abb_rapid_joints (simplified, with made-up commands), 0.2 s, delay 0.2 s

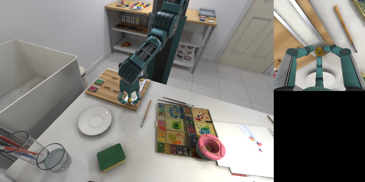R joints 43 40 38 -24 -110 -38, 370 -329 43, 0 1 -100, 99 -12 0, 34, tips 0 -25 152, 22 13 152, -22 13 152. Torso joints 718. Base. Camera 780 -392 539, -67 16 -72, 18 98 5
MoveAbsJ [43.4,40.0,37.7,-23.5,-110.1,-38.4], v10, fine, tool0;
g_MoveTo 33.8;
Set_thumb [0.0,-25.3,152.3];
Set_index [21.8,12.6,152.1];
Set_middle [-21.7,12.5,152.1];
Set_torso [718.3];
Set_base [0.0,0.0,0.0];

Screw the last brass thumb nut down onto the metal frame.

MoveAbsJ [39.5,25.5,64.3,-39.5,-93.5,-85.7], v600, fine, tool0;
g_MoveTo 33.7;
Set_thumb [0.0,-24.5,152.2];
Set_index [21.1,12.4,152.2];
Set_middle [-21.8,12.8,152.1];
